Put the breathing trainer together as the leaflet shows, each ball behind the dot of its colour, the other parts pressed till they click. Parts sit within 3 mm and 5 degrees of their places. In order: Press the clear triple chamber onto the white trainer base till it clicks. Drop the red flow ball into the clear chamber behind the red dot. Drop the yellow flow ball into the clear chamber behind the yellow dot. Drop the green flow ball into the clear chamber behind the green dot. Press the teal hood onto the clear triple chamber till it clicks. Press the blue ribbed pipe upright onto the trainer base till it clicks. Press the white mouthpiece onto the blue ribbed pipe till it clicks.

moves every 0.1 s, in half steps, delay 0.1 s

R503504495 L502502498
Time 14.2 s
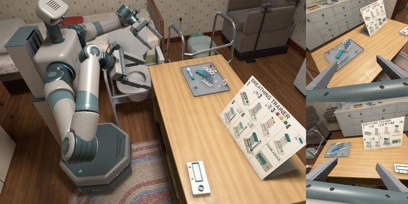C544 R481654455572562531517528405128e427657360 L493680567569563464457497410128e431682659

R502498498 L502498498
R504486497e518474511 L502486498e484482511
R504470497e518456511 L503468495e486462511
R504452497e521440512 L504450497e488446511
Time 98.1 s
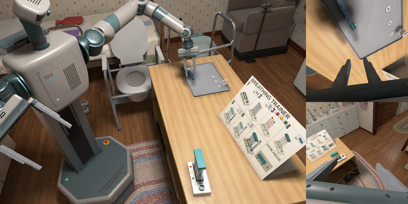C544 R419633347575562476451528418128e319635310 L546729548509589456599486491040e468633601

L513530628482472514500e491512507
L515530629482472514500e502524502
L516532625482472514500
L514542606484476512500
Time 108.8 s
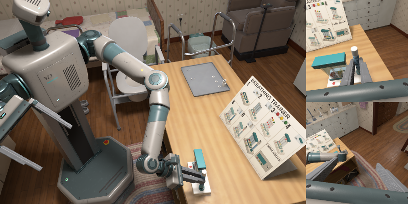C544 R419633346575562476451528418128e321635310 L536727364582557504504500400015e493659440

L500522502
L500522502
L500524504500500502500e491504491
L500528504500500504500
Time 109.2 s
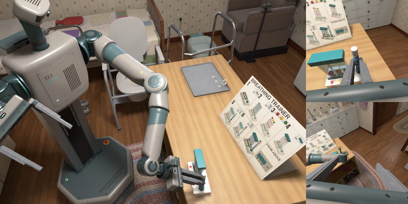C544 R419633346575562476451528418128e321635310 L536730364582557504505500400015e492660440

L498536504499500508500
L498546504501500510500
L498552504
L498554502501500512500
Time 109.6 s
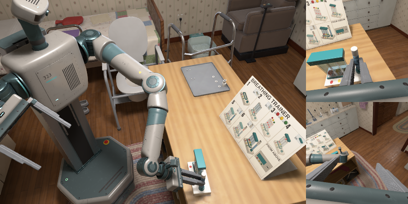C544 R418633347575562476451528418128e321635310 L536730364583556504505499400015e491661439

hold
hold
L500540502501502510500
L500526504501502508500
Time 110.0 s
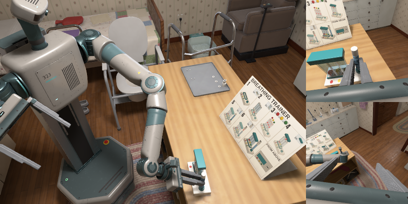C544 R418633347575562476451528418128e321635310 L536731364583556504505500400015e491661439

L500514504501502506500
L500502504502502504500
L500498502
L500494502500500500500
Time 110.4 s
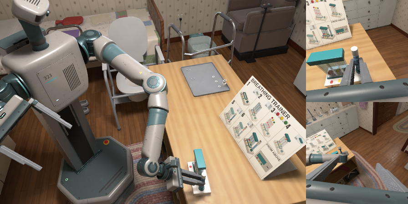C544 R420633346575562476451528418128e321635310 L537731364582557504505500400015e492660440

hold
hold
hold
hold
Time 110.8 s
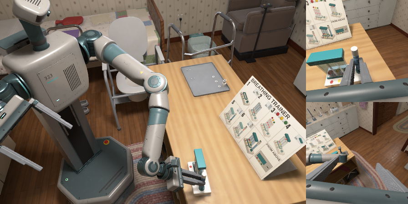C544 R419633346575562476451528418128e321635310 L537730364582557504505500400015e492660440

L500498504
hold
L500502504
L500506504502500500516
hold
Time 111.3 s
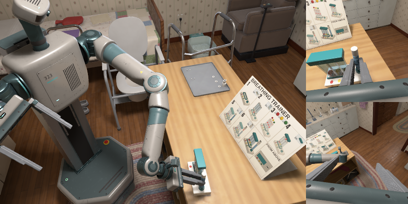C544 R419633346575562476451528418128e321635310 L537730364582557504505500400032e492660440

hold
hold
L500500502
L496490502
L492476501
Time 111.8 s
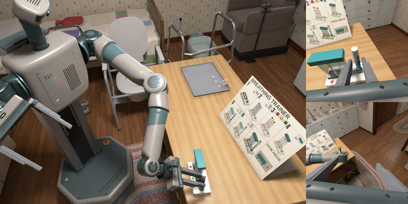C544 R419633346575562476451528418128e321635310 L536730364582557504505501400031e492660440

L482450498
L474426497498500500504
L466400498
L463384504500500500506
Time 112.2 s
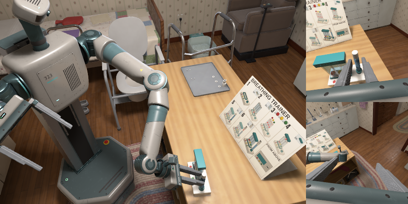C544 R419633346575562476451528418128e321635310 L532719363582557504504500400035e494653440

L465376520500498500500
L475380541500496502504e520408520
L497408576500492504500e531400542
L520440607499490506504e543406565
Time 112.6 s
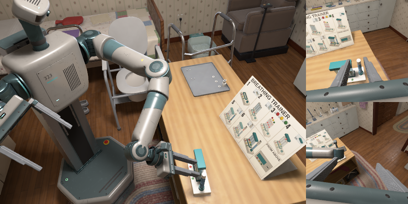C544 R419633346575562476451528418128e321635310 L528700367582558504505500400044e498637445

L538478627499488506500e553440585
L547506632499486506500e554474591
L553522633499486506500
L553530631499488506500
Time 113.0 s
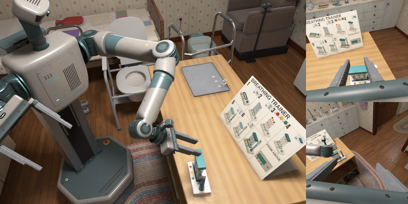C544 R419633346575562476451528418128e321635310 L535696390579561510513499401048e508630461

L553532629499488506500
L553532629499488506500
L553532629499488506500e534504605
L553530629497488506500e529500610
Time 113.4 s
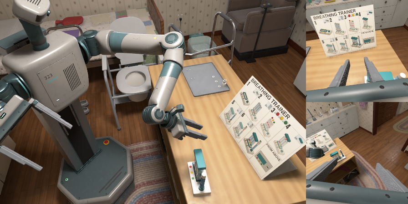C544 R419633346575562476451528418128e320635310 L543701410576563514518499402048e516632481

L553530629498488504500e524504607
L554532627499488506500e519508611
L554532627499490506500e513508610
L554530627499490506500e507504610
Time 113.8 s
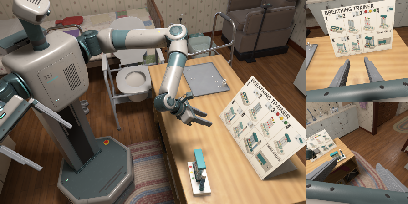C544 R419633346575562476451528418128e320635310 L554706435573566519526499403048e520634501

L551530629498490504500
L551530629498488504500
L551532629499488506500
L554532627499488506500e488508601
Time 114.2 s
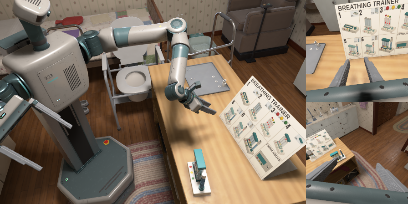C544 R419633346575562476451528418128e320635310 L562711454570568522531498405048e519636521

L554530627499490506500e484504601
L554530625498490504500e480506598
L552530627498490504500e477510592
L554532627497490506500e473508590
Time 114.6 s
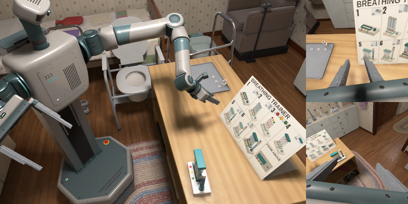C544 R419633346575562476451528418128e319635310 L571716476566570526537499407048e516637539

L554530627497490506500
L554530627497490506500
L552532627500488504500
L554532627500488504500e470508565
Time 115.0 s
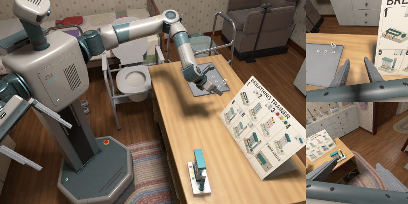C544 R419633346575562476451528418128e320635310 L580721498562573529543499410048e511640554

L554532625500490504500e473506555
L554532627497490506500e474506551
L552532627497490506500e477508546
L552532623498490504500e480508536
